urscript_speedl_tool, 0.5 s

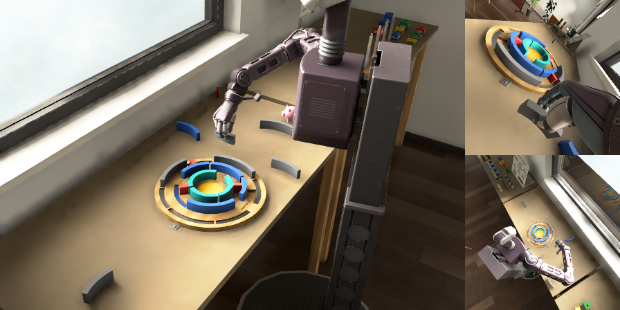R 12 980 1556, 0 100 0, -57 0 -82, 9, tips 13 28 104, 20 49 106, 5 50 105, -8 34 53, -16 30 49. Base. Camera 1847, 2 56 82, 100 -3 0

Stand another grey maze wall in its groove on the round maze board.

speedl(in_tool([-0.007, -0.006, -0.042, 0.00, 0.00, 0.09]), a=5)
rq_move(255)
set_thumb([0.000, 0.000, 0.000])
set_index([0.000, 0.000, 0.000])
set_middle([0.000, 0.000, 0.000])
set_ring([0.000, 0.000, 0.000])
set_little([0.000, 0.000, 0.000])
set_base([0.000, 0.000, 0.000])
